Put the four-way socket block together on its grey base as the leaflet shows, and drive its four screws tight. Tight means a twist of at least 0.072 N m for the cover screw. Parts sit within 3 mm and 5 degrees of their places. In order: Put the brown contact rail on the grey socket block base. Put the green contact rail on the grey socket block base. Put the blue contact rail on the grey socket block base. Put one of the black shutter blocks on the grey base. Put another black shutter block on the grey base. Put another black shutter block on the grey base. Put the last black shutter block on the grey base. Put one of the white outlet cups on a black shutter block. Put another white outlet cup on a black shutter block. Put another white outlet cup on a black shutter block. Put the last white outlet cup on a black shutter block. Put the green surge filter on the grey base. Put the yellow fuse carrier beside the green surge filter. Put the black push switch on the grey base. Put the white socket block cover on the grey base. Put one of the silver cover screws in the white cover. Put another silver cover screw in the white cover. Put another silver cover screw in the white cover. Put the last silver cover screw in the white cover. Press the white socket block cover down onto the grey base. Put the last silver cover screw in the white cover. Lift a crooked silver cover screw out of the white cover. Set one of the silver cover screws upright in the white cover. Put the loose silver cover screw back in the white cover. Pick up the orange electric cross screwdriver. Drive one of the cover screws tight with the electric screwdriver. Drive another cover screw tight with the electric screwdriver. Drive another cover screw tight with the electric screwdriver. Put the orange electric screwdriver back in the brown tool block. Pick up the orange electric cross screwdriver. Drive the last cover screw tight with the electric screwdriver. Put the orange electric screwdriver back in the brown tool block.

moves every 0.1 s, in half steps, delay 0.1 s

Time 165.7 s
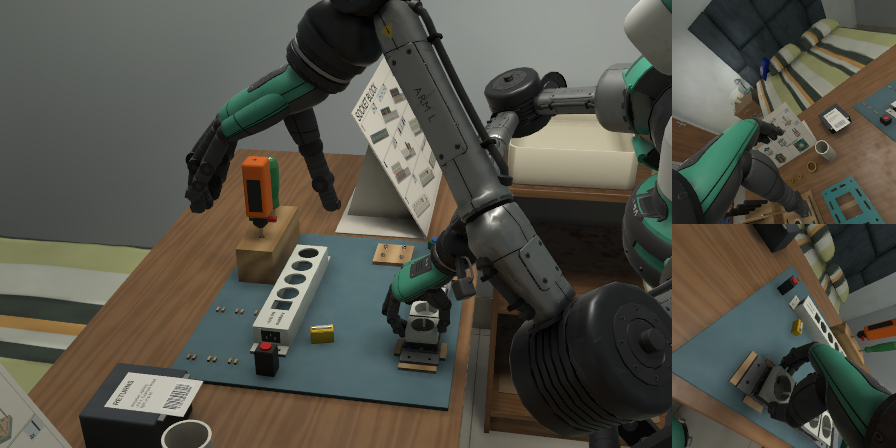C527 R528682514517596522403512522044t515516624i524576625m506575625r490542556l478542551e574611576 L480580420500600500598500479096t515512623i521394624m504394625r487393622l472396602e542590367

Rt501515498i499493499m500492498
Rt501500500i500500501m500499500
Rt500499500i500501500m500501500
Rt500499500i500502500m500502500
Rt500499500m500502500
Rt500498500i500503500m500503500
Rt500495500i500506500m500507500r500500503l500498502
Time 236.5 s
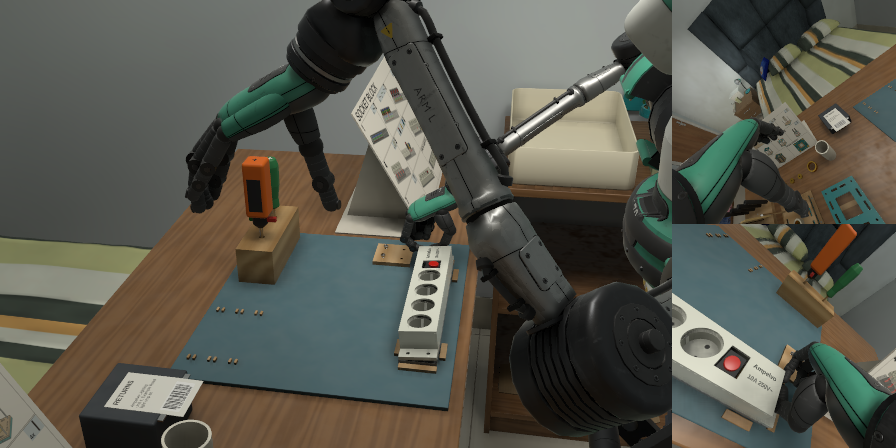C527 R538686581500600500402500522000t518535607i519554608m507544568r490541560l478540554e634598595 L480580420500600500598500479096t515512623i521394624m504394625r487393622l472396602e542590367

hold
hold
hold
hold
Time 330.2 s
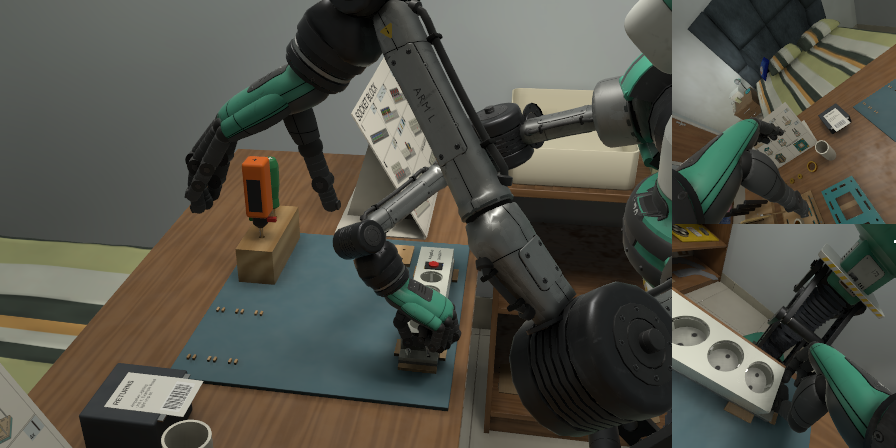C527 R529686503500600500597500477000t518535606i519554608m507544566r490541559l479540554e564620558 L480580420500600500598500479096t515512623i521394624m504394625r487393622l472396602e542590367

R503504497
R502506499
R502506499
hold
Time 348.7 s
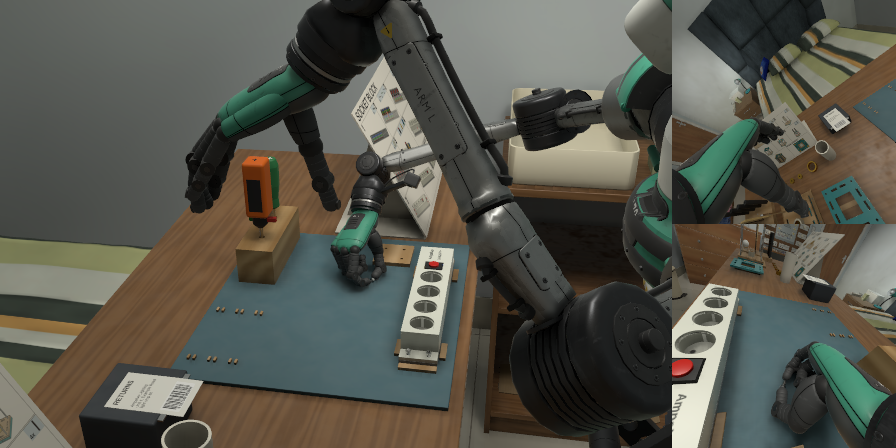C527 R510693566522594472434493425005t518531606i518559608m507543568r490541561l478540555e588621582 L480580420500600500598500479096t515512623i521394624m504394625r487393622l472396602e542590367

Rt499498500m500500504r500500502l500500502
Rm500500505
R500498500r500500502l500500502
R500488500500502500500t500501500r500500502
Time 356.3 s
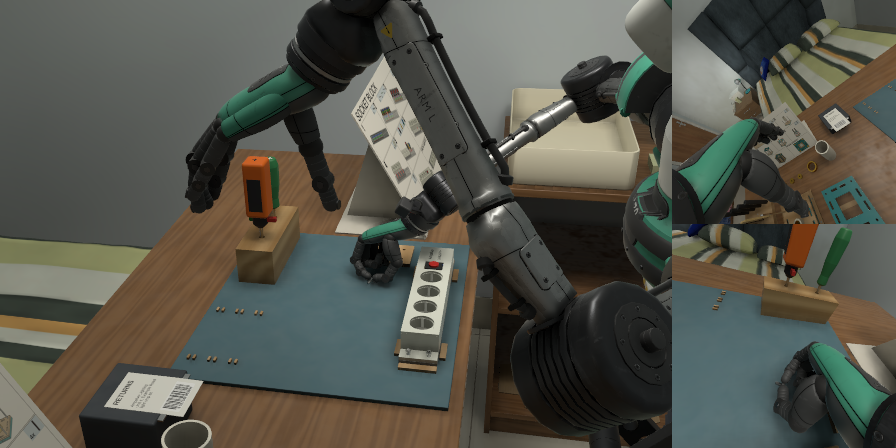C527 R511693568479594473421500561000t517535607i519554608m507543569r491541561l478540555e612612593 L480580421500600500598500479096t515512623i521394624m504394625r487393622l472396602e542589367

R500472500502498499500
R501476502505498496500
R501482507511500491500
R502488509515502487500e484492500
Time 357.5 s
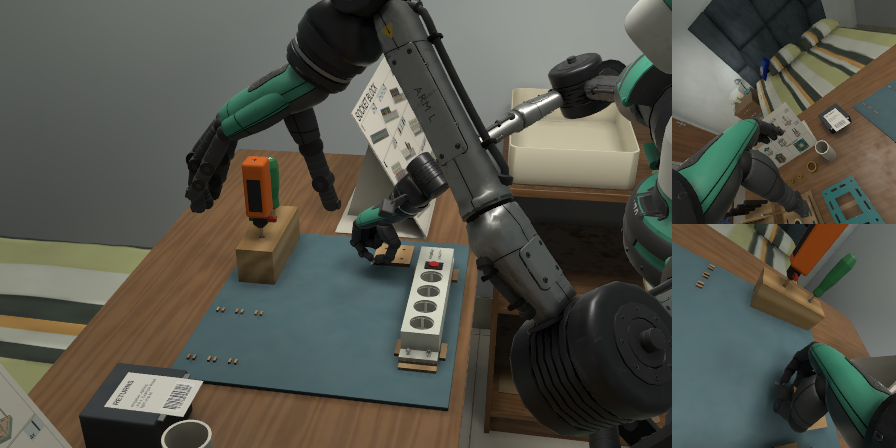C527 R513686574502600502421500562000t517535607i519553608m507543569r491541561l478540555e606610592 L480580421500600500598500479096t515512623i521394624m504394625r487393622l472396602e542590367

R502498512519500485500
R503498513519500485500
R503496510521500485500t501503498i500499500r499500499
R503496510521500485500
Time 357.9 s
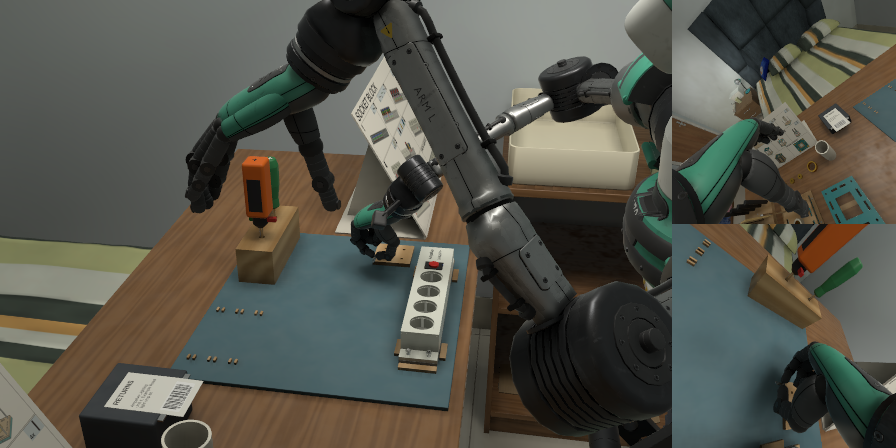C527 R514685577512598515421500561000t517535607i519553608m507543569r491541561l478540555e601611591 L480580421500600500598500479096t515512623i521394624m504394625r487393622l472396602e542590367

R503498510521502485500
R503498513520502483500
R502498512520500483500
R503498510520500483500e471498487
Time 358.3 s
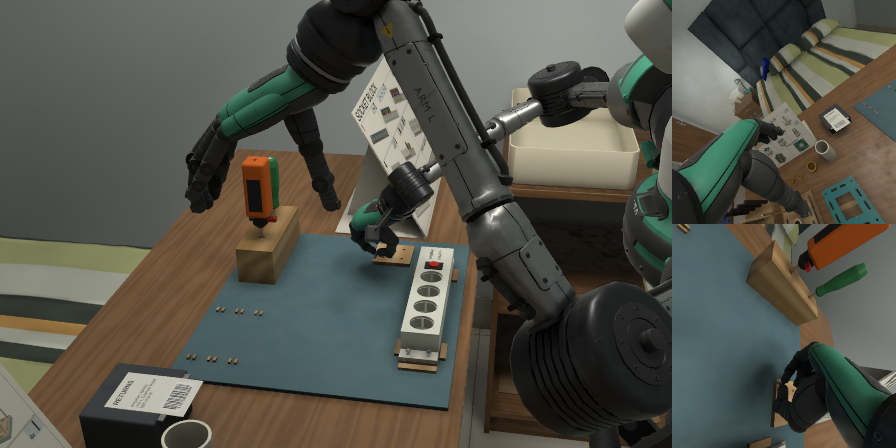C527 R515684579523593529422500562000t518536606i519554608m507543569r490541561l478540555e596612588 L480580420500600500598500479096t515512623i521394624m504394625r487393622l472396602e542590367

R505498512521500485500
R503498510521500485500
R503500510521500485500
R503500510520500486500
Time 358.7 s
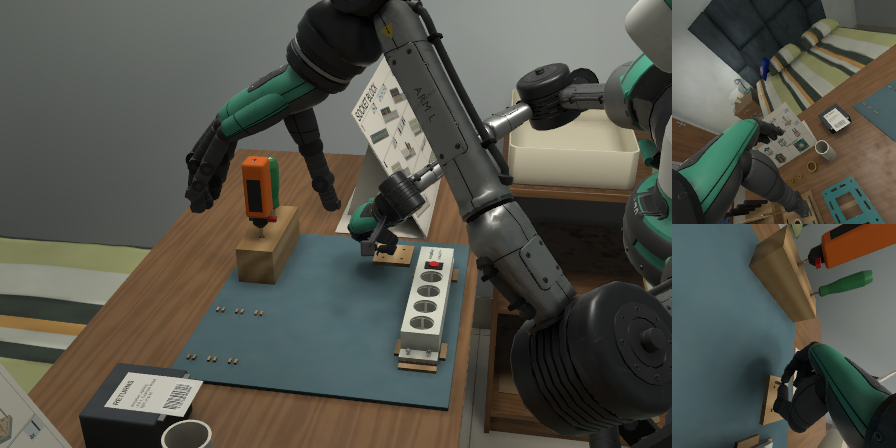C527 R516684582533585542421500562000t518536606i519554608m507543569r490541561l478540555e591613586 L480580420500600500598500479096t515512623i521394624m504394625r487393622l472396602e542589367

R503500513519500485500
R503500513520500483500i500497499
R505500512520500483500
R503500510521502485500
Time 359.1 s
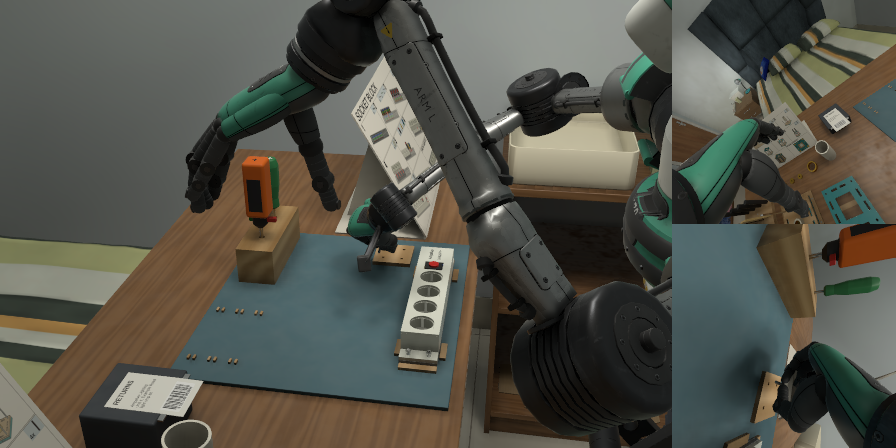C527 R517684585542574552422501562000t518536606i519554609m507543569r490541561l478540555e586614583 L480580421500600500598500479096t515512623i521394624m504394625r487393622l472396602e542590367

R505500512521502485500
R503502510520500486500
R503504510517500486500
R502512509512500490500
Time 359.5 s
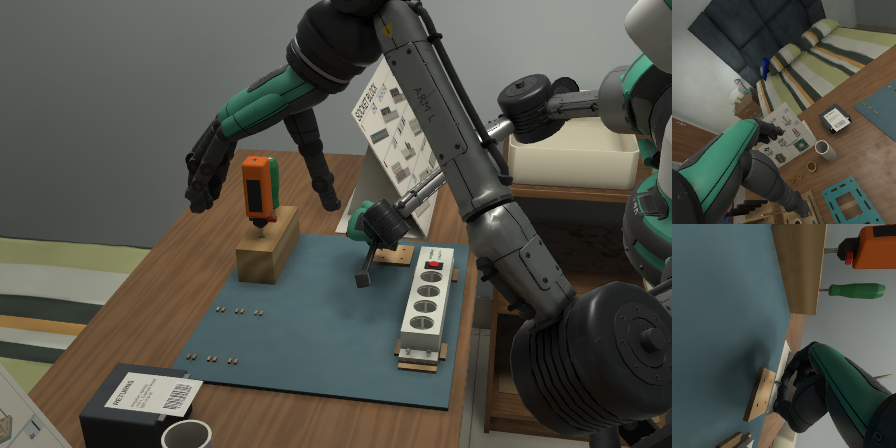C527 R518684588549562561422500563000t518535606i519554609m507543569r490541561l478540555e581616580 L480580420500600500598500479096t515512623i521394624m504394625r487393622l472396602e542590367

R501524504506500495500
R501526502
hold
hold
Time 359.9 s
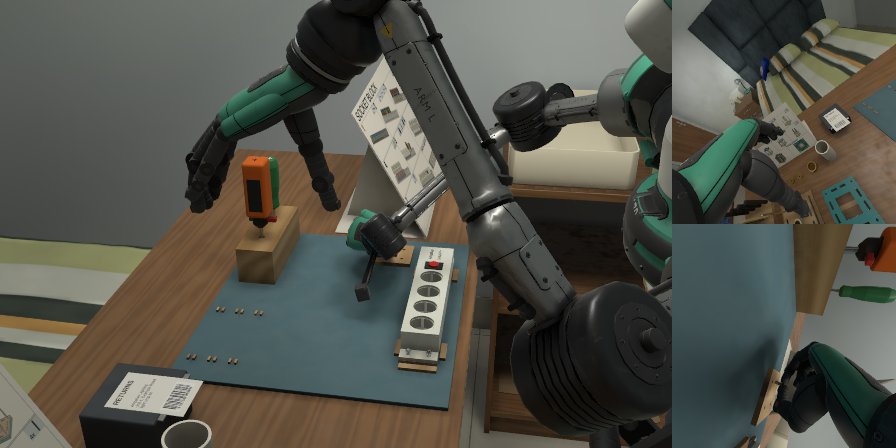C527 R518688589552557564422501563000t518535606i519554609m507543569r490541561l478540555e579618577 L480580421500600500598500479096t515512623i521394624m504394625r487393622l472396602e542590367

hold
R501500502
R501502502
R501504502
R501506502
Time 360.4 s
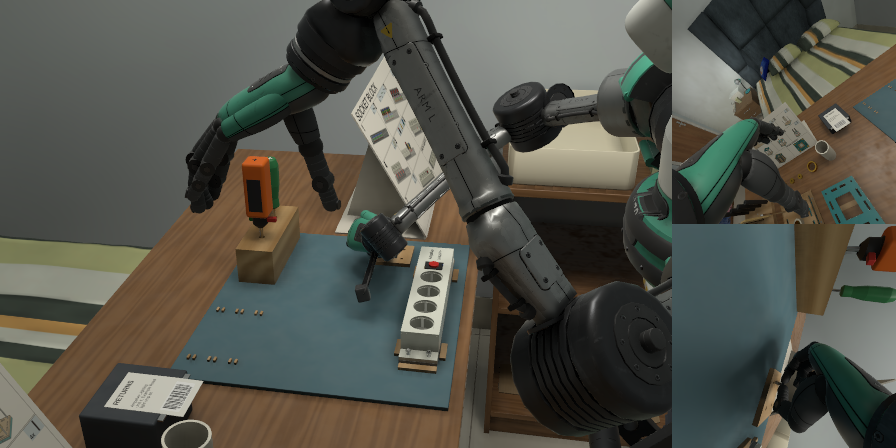C527 R518688589552557564422500563000t518535606i519554609m507543569r490541561l478540555e579618577 L480580420500600500598500479096t515512623i521394624m504394625r487393622l472396602e542590367

R500506500
R502506499
hold
hold
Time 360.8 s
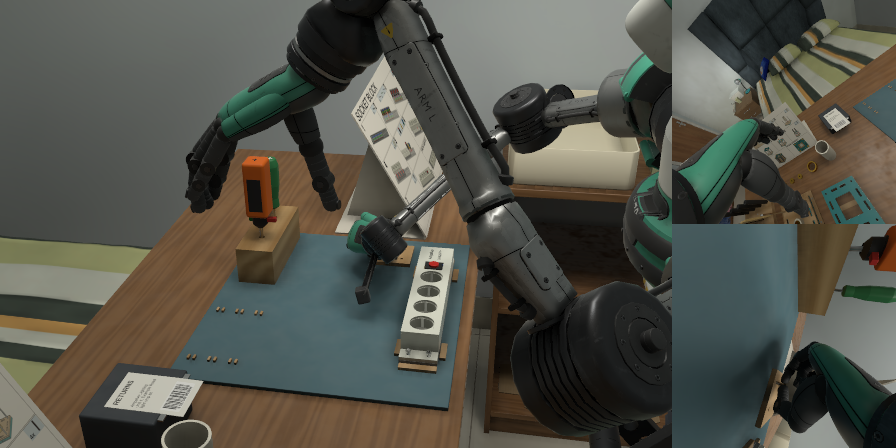C527 R519689589551557564422500563000t518535606i519554609m507543569r490541561l478540555e579619577 L480580420500600500598500479096t515512623i521394624m504394625r487393622l472396602e542590367

hold
hold
R500500500
R500502500
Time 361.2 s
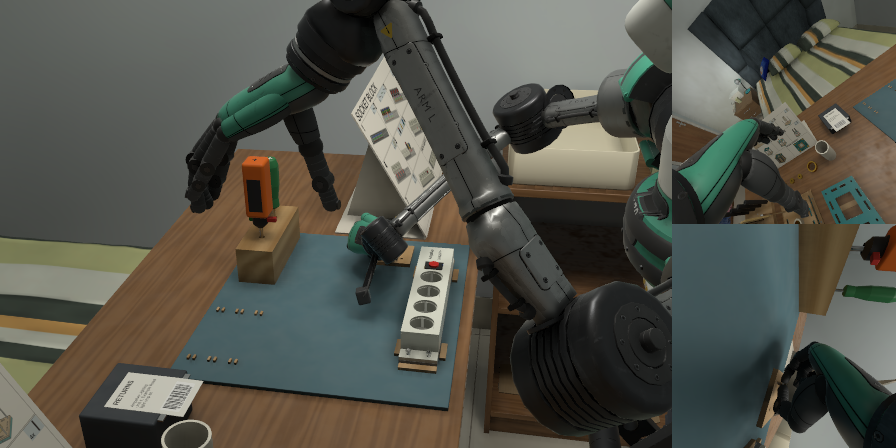C527 R519689589551557564422500563000t518535606i519554609m507543569r490541561l478540555e579619577 L480580420500600500598500479096t515512623i521394624m504394625r487393622l472396602e542590367

hold
hold
Rt500502499i501497497
hold
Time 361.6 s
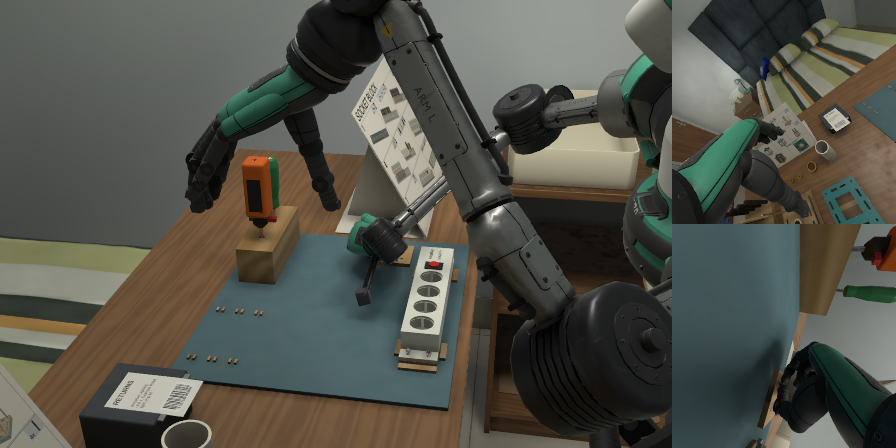C527 R519690589551557564422500563000t518535606i519554609m507543569r490541561l478540555e579619576 L480580420500600500598500479096t515512623i521394624m504394625r487393622l472396602e542590367

hold
R500500500
R500502500
hold
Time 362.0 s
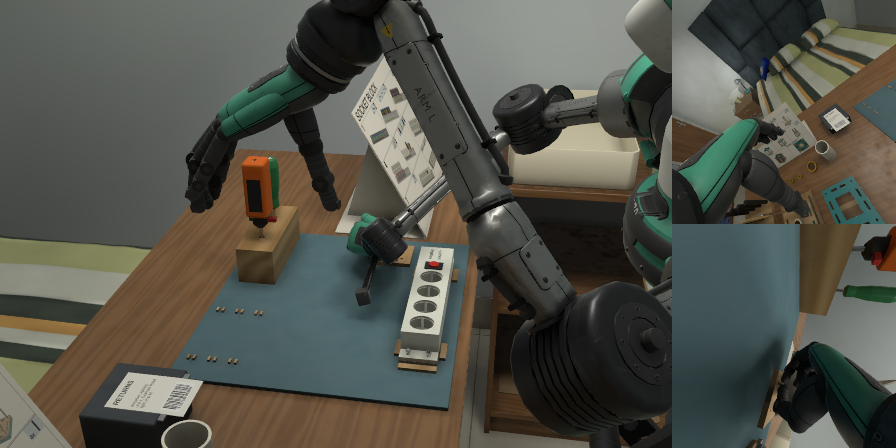C527 R519690589551557564422500563000t518535606i519554608m507543569r490541561l478540555e579619576 L480580420500600500598500479096t515512623i521394624m504394625r487393622l472396602e542590367

hold
R500500500
hold
hold
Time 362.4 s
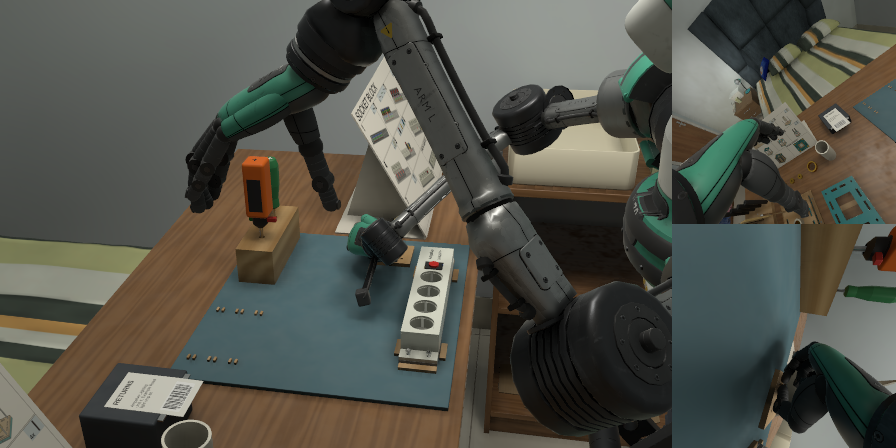C527 R519690589551557564422500563000t518535606i519554608m507543569r490541561l478540555e579619576 L480580420500600500598500479096t515512623i521394624m504394625r487393622l472396602e542590367

Rt500501500i500498500
Rt500501500i500499500
Rt500499500i500501500
Rt500498500i500502500
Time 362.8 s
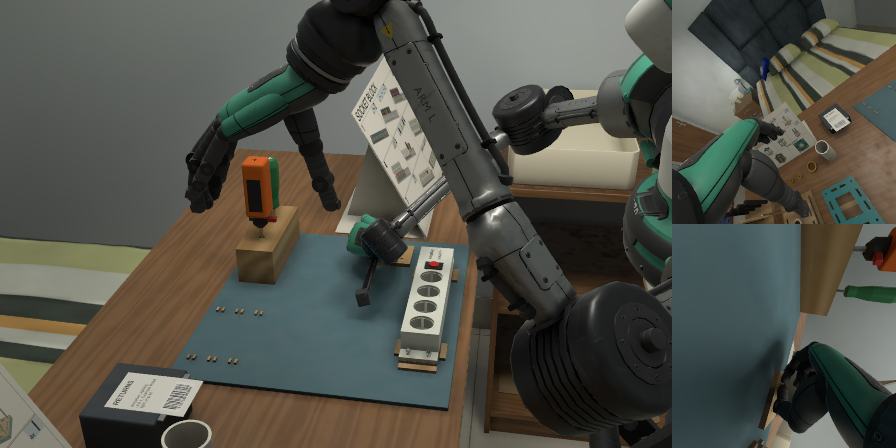C527 R519690589551557564422500563000t518535606i519554609m507543569r490541561l478540555e579619576 L480580420500600500598500479096t515512623i521394624m504394625r487393622l472396602e542590367

Rt500497500i500503499
Rt500493501i499509499m500500502r500500502l500500502
Rt500495500i499509500m500500504r500499503
Rt500498500m500500504r500500504
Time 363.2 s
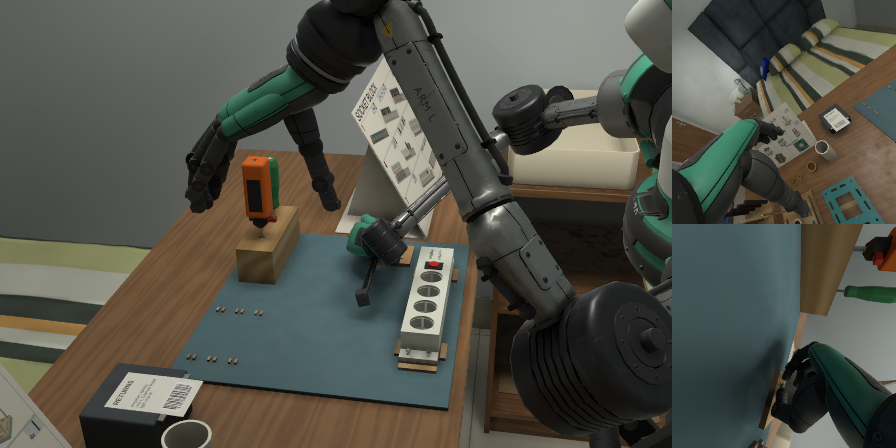C527 R519690589551557564422500563007t518529607i518560607m507543570r490541562l478540556e579619576 L480580420500600500598500479096t515512623i521394624m504394625r487393622l472396602e542590367

Rm500500503r500500502l500500502
Rt500501500r500500502
R500494500
R500486500r500500501l501500501
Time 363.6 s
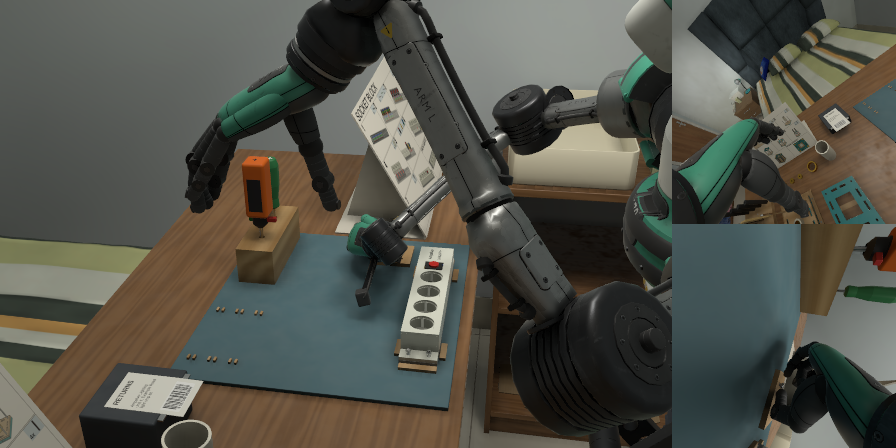C527 R519690589551557564422500563010t518529607i518564608m507543574r490540565l478540558e579619576 L480580420500600500598500479096t515512623i521394624m504394625r487393622l472396602e542590367

R500480500498500501500e502484509
R502482499495498504500
R501486502489496509500l500499501
R501490502480494514500
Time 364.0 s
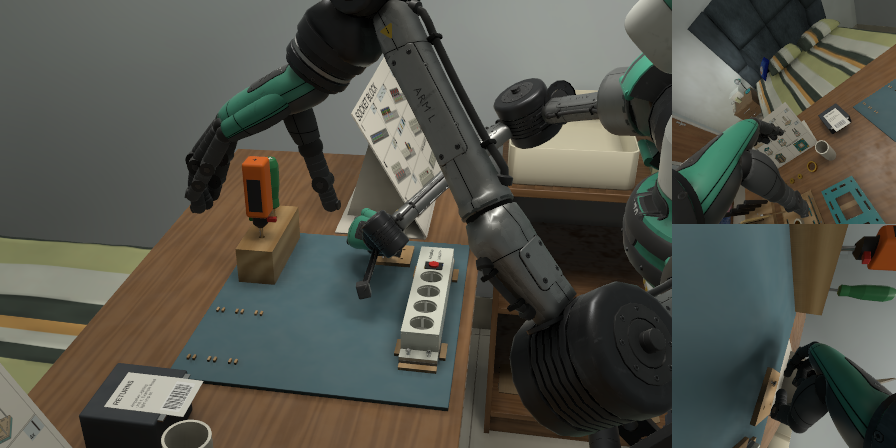C527 R518687589550560563421500562009t518529607i518565608m507543574r490540566l479540559e580617578 L480580420500600500598500479096t515512623i521394624m504394625r487393622l472396602e542590367

R501492502476492518500
R503494500474492519500
R501496502471492519500
R501496502471492519500
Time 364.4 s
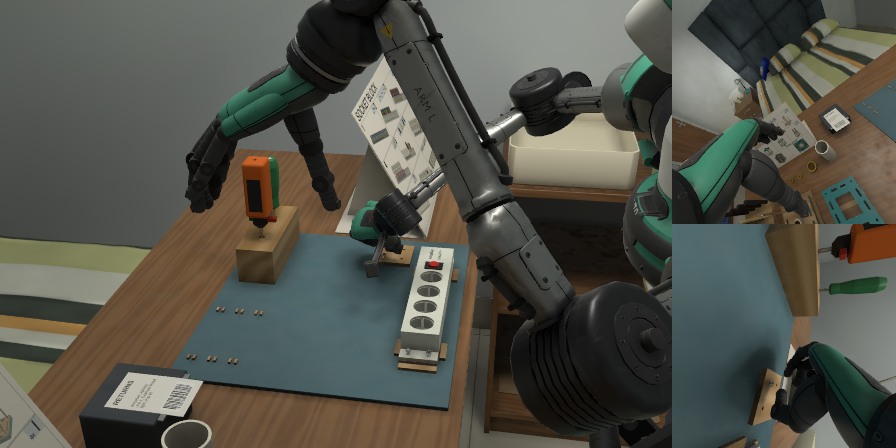C527 R518686589538575554418500558009t518529607i518565608m507543574r490540566l478539559e587614584 L480580421500600500598500478096t515512623i521394624m504394625r487393622l472396602e542590367

R501496502471492519500
R501496502473492517500
R503496503472492516500
R501496502472492516500
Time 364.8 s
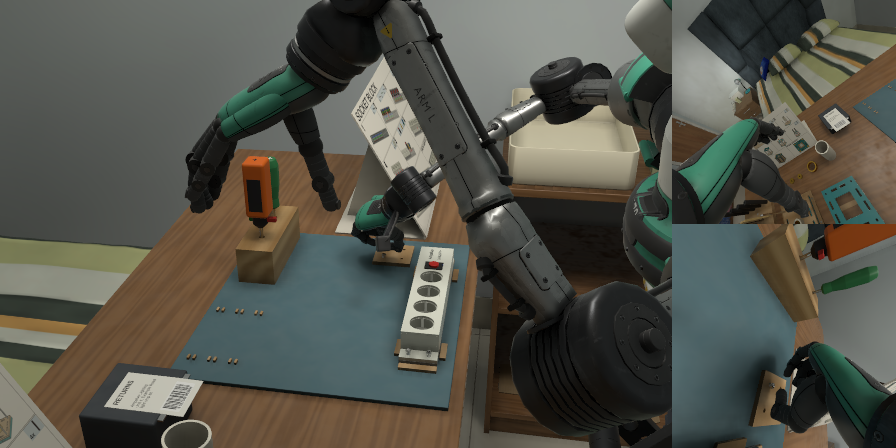C527 R518686588526588540415500553009t518529607i518565608m507543574r490540566l478539559e597611589 L480580420500600500598500478096t515512623i521394624m504394625r487393622l472396602e542590367

R503498503472492516500
R501498502470492517500
R501498504470492517500
R500498503470492514500
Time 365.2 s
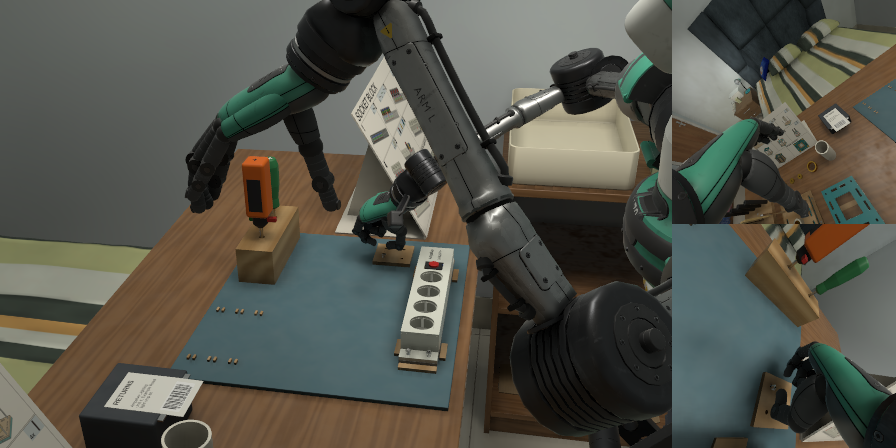C527 R518686588513596523412500548009t518529607i518565608m507543574r490540566l478539559e607608593 L480580420500600500598500478096t515512623i521394624m504394625r487393622l472396602e542590367

R503498503470492514500
R503500503470492514500
R503500503470492514500
R500500503469492513500
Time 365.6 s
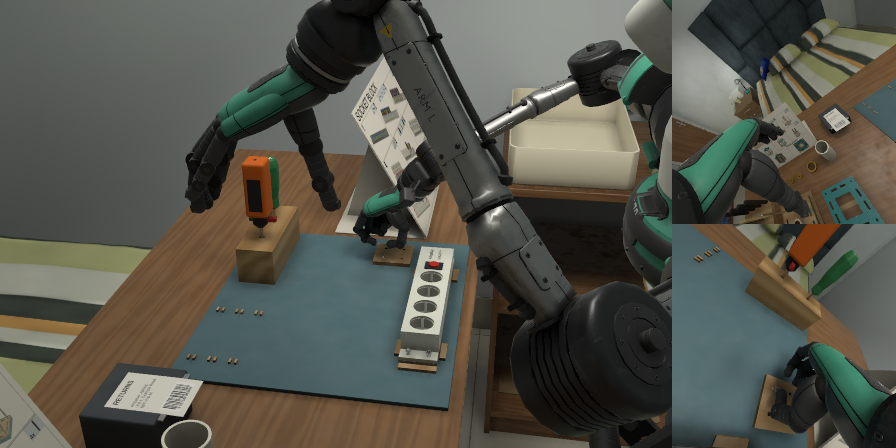C527 R517686588502600503410501543009t518529607i518565608m507543574r490540566l478539559e615605594 L480580420500600500598500478096t515512623i521394624m504394625r487393622l472396602e542590367

R500500503471492511500
R500502503476494509500
R500502503485496507500
hold
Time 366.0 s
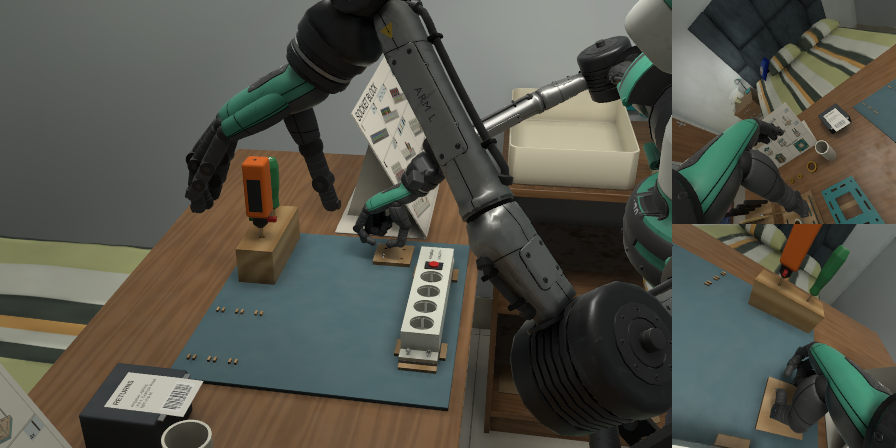C527 R517686588495599485408501538009t518529607i518565608m507543574r490540566l478539559e619604595 L480580421500600500598500479096t515512623i521394624m504394625r487393622l472396602e542590367

hold
hold
R503482500
R509468498
R536468491498494501500
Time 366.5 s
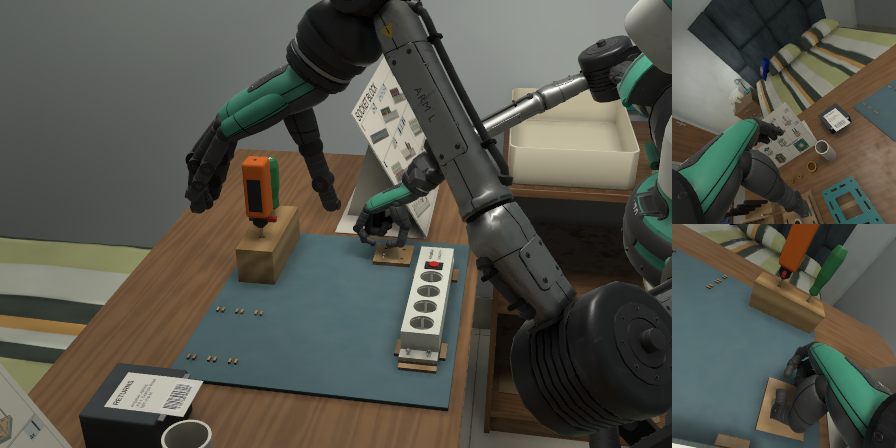C527 R517685588494598484407501538009t518529607i518565608m507543574r490540566l478539559e620604595 L480580420500600500598500479096t515512623i521394624m504394625r487393622l472396602e542590367

R568480482494490502500
R599488475493484504500
R611492471490482503500
R605500473491484502500
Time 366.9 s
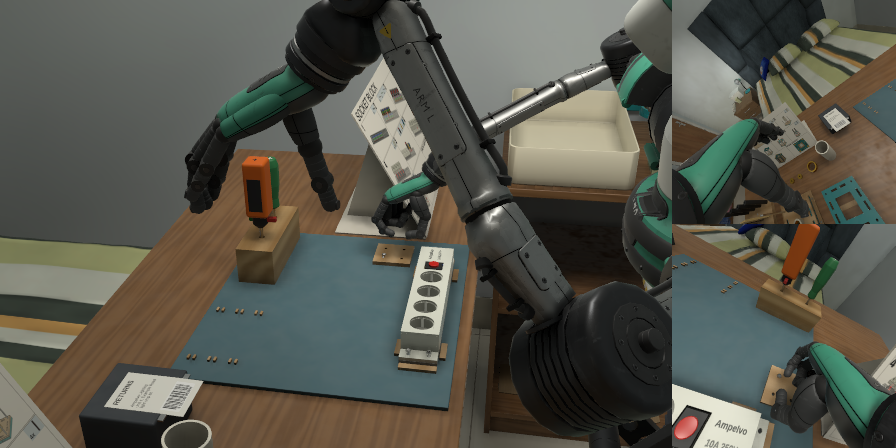C527 R528680584493598481405500532009t518529607i518565608m507543574r490540566l478539559e631598595 L480580421500600500598500478096t515512623i521394624m504394625r487393622l472396602e542590367

R582508479491486502500e564472486
R547522487
R516532494
R503528497
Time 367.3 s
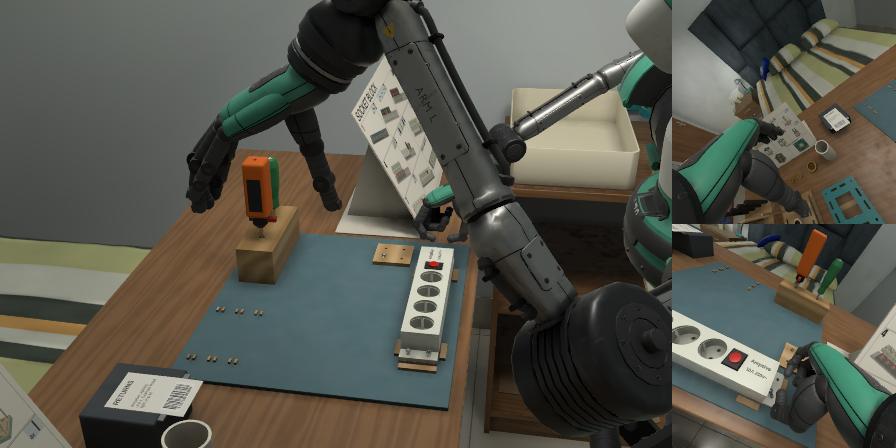C527 R545681580493597476403499524009t518529607i518565608m507543574r490540566l478539559e644592592 L480580420500600500598500478096t515512623i521394624m504394625r487393622l472396602e542590367

hold
hold
hold
R500506497
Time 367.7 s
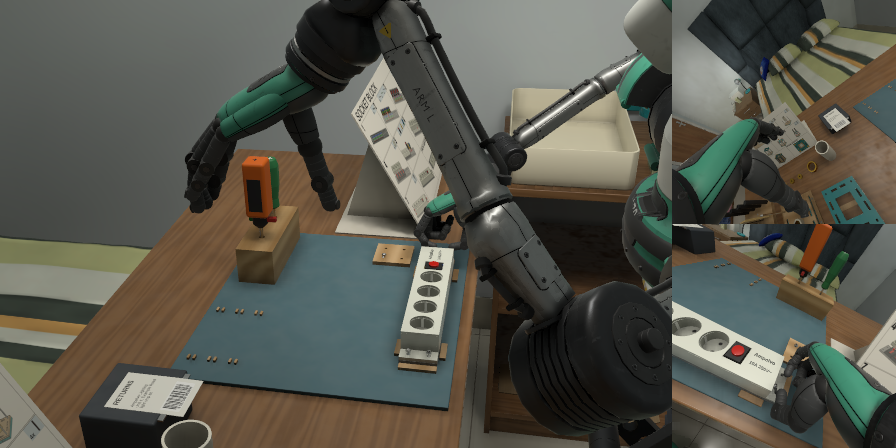C527 R545685579494597475403499523009t518529607i518565608m507543574r490540566l478539559e642593593 L480580421500600500598500479096t515512623i521394624m504394625r487393622l472396602e542590367

R498512494
R498516494
R499514496
R500512497
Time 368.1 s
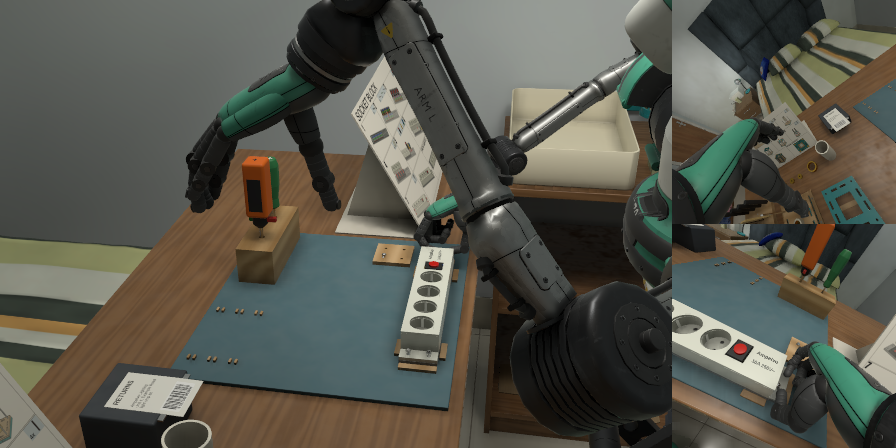C527 R545687579494597475403500523009t518529607i518565608m507543574r490540566l478539559e641593593 L480580421500600500598500478096t515512623i521394624m504394625r487393622l472396602e542590367

R500510497
hold
R499502498
R499500498
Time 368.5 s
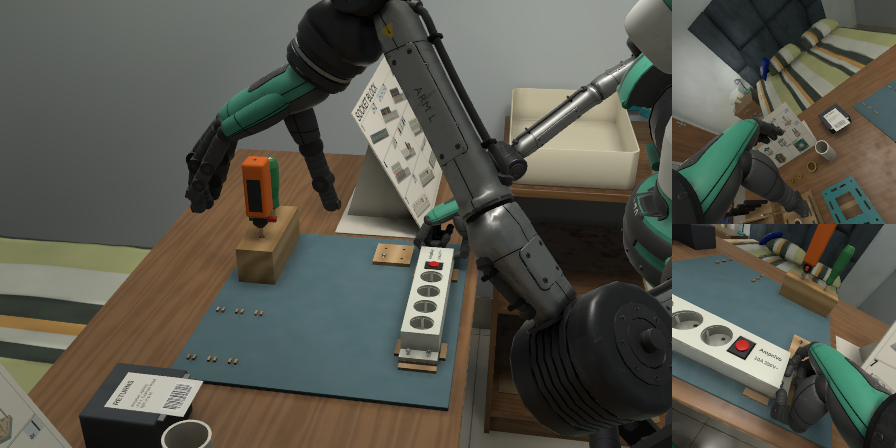C527 R545689578494597475403500523009t518529607i518565608m507543574r490540566l478539559e640594593 L480580420500600500598500479096t515512623i521394624m504394625r487393622l472396602e542590367

Rt499505500i500495500
hold
Rt500504500i500495500
Ri501495500
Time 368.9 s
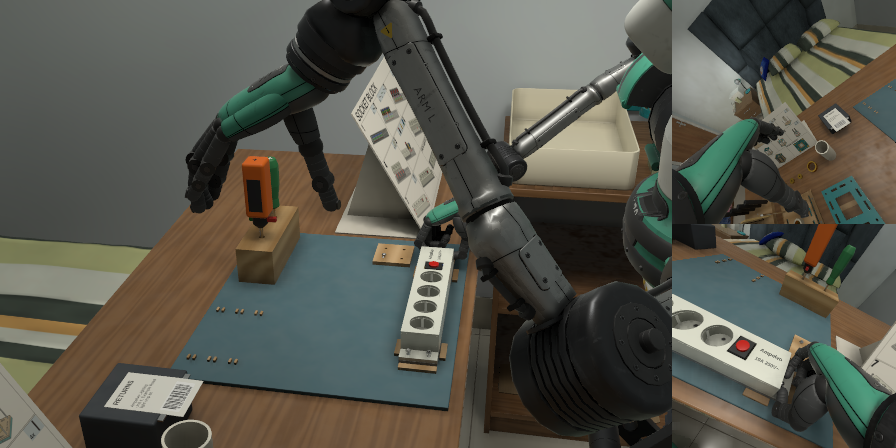C527 R545689578494597475403500523004t517533607i518561608m507543574r490540566l478539559e640594593 L480580420500600500598500479096t515512623i521394624m504394625r487393622l472396602e542590367

Ri501495500
Rt500502500i501495500
Rt500503500i500495500
Rt500504500i500500499
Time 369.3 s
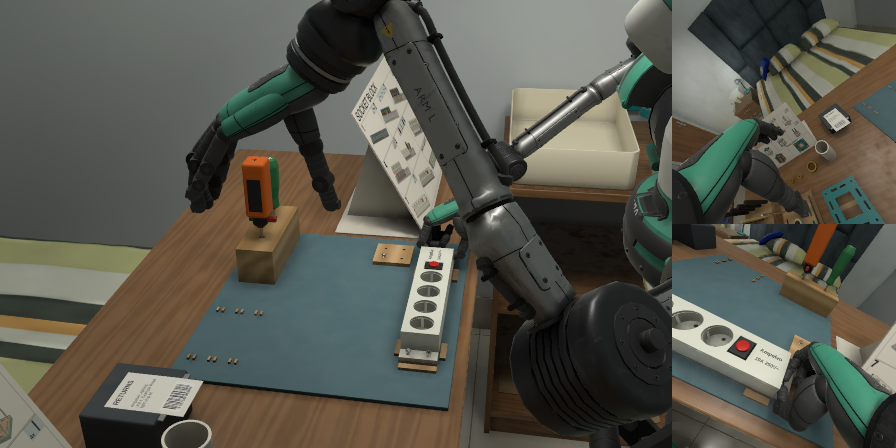C527 R545689578494597475403499523000t518535607i519556608m507543574r490540566l478539559e640594593 L480580420500600500598500479096t515512623i521394624m504394625r487393622l472396602e542590367

hold
Rt501500499i501496498
Rt500500499m500500498r500500498l501500498
Rm500500497r500500497
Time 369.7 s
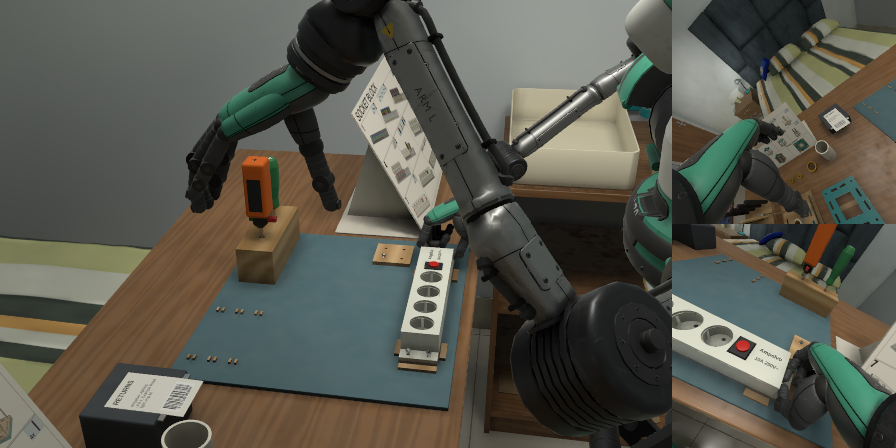C527 R545689578494597475403500523000t518537607i519556608m507543574r490540566l478539559e640594593 L480580420500600500598500478096t515512623i521394624m504394625r487393622l472396602e542590367

Rm500500497l501500497
Rm500500497r500501497
Rl500501498
hold
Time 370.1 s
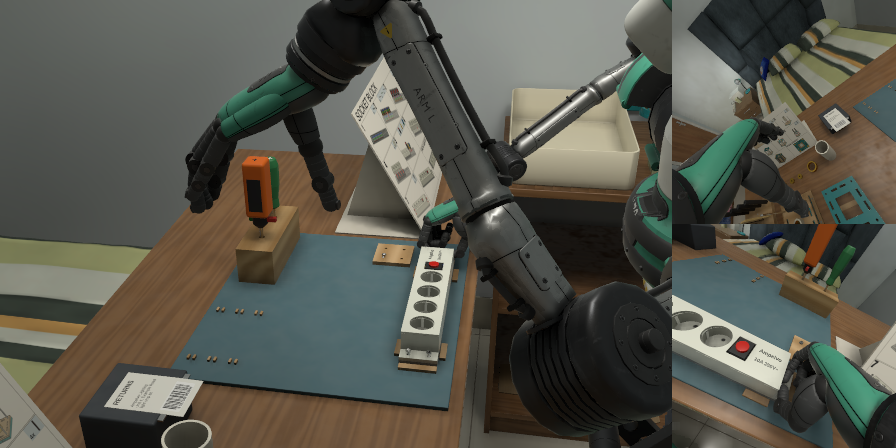C527 R545689578494597475403500523000t518535606i519554609m507543570r490541562l479539556e640594593 L480580420500600500598500479096t515512623i521394624m504394625r487393622l472396602e542590367

hold
R503500500494498502500
R503498500490498503500
R504498499487498506500
R504498502486500509500
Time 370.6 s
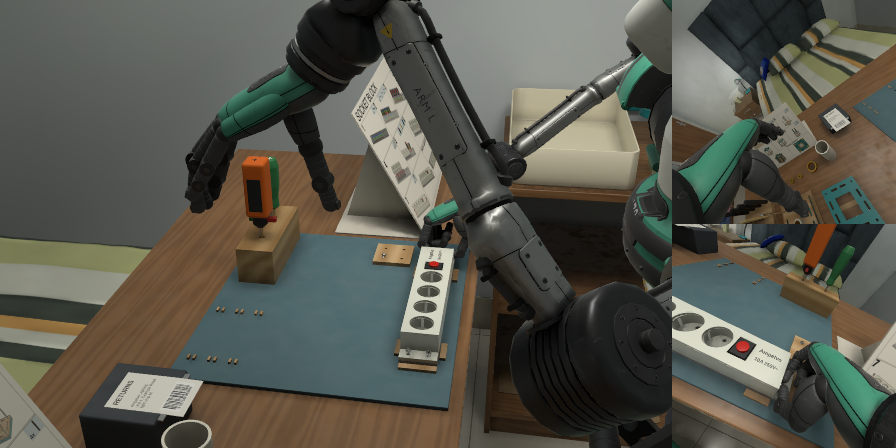C527 R545689578493596472403499523000t517535606i519554609m507543569r490541561l479540555e640594593 L480580420500600500598500479096t515512623i521394624m504394625r487393622l472396602e542590367

R504498502485500510500
R504498505485500507500
R505498506485500507500
R502498506485498510500t501503499m500501499r500500499
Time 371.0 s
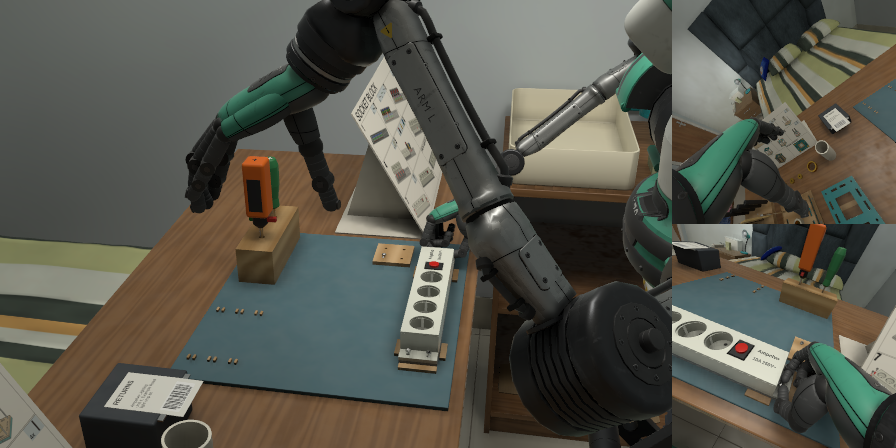C527 R546689578488592463403496523000t517535607i519553608m507543569r490541561l479540555e641594593 L480580420500600500598500479096t515512623i521394624m504394625r487393622l472396602e542590367

R503500503485498510500
R501500502486498509500
R503502503489500506500
R503500503492500506500
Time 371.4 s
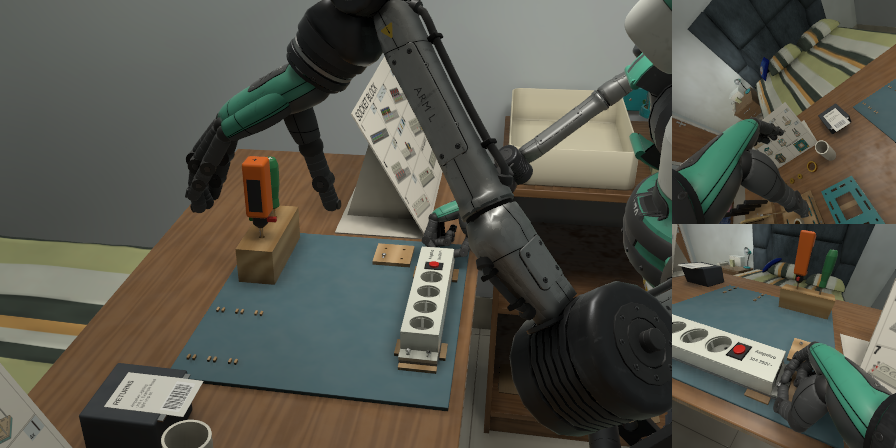C527 R546689578483587454403493523000t518536607i519553608m507544568r490541561l479540555e643597592 L480579421500600500598500478096t515512623i521394624m504394625r487393622l472396602e542590367

R501500502
hold
hold
Ri500498499
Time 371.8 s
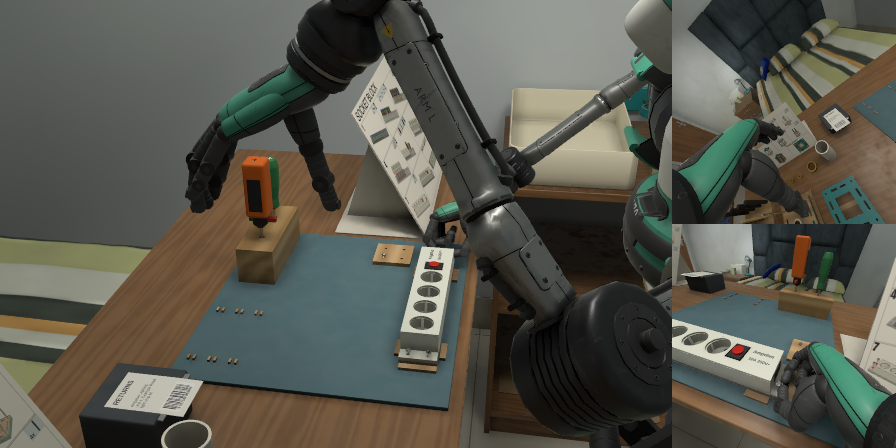C527 R546689579480585451403491523000t518536607i519553608m507544568r490541561l479540555e644599592 L480580420500600500598500479096t515512623i521394624m504394625r487393622l472396602e542590367

Rt500501500i500499500
Rt500499500i500501500
hold
Rt500497500i500502500
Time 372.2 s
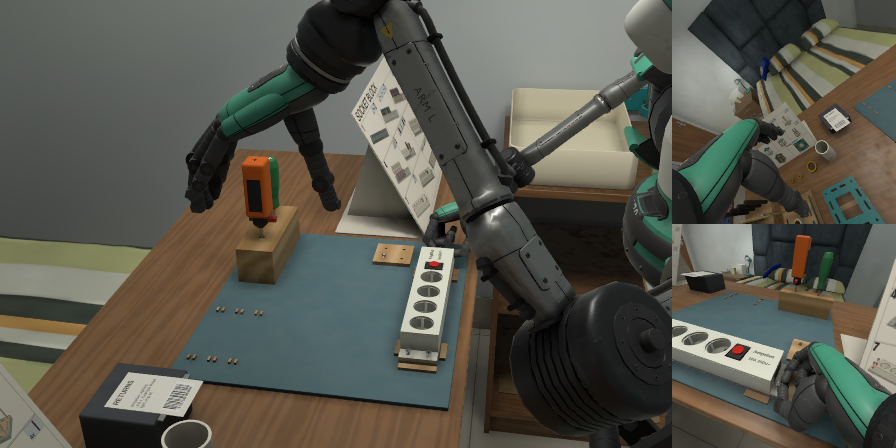C527 R546689579480585451403491523000t518536607i519553608m507544568r490541561l479540555e644599592 L480580420500600500598500479096t515512623i521394624m504394625r487393622l472396602e542590367

Rt500493501i499509500m500500503r500500502l500500502
Rt500493501i499510500m500499504
Rt500497499m499499505r500500502
Rt500500499r500500502l500500502
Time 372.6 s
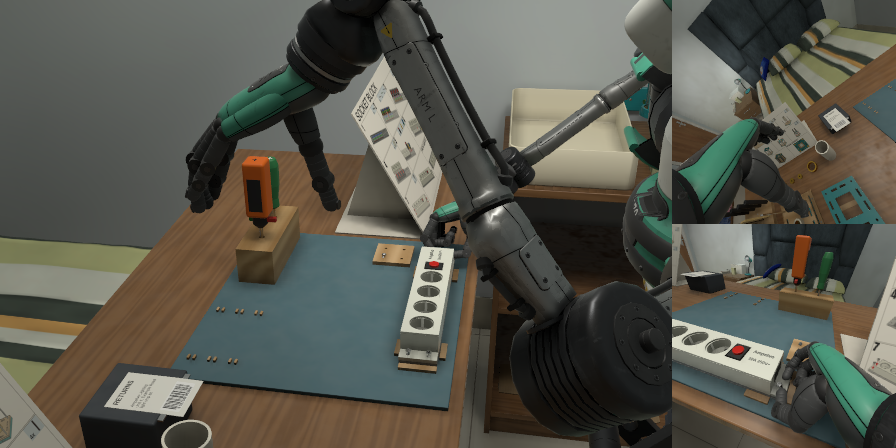C527 R546689579480585451403491523008t518529607i518561608m507544571r490541562l478540557e644599592 L480580421500600500598500479096t515512623i521394624m504394625r487393622l472396602e542590367

Rr500500502
Rr500500502
Rr500500502
Rl501499501
Rr500499501
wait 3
Re506508498 Le501500502
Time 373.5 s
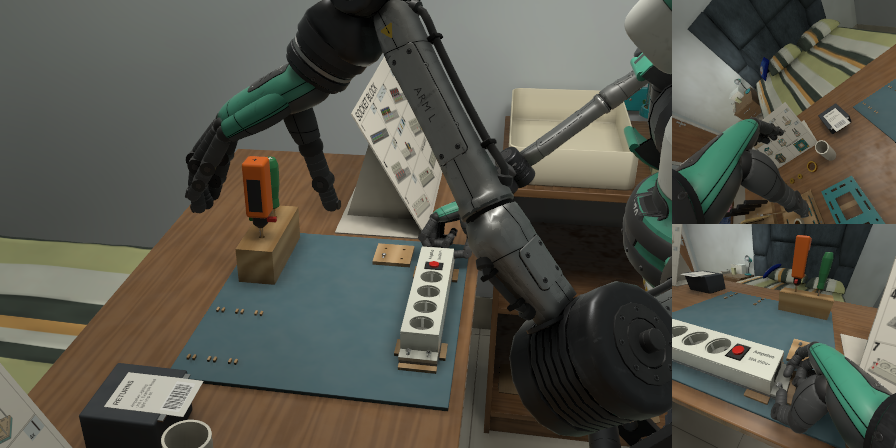C527 R546689579480585451403491523009t518529606i518564608m506543574r490540566l479539559e644599592 L480580420500600500598500479096t515512623i521394624m504394625r487393622l472396602e542590367

hold
R501498502e515516493
Re515520493
Re515520493
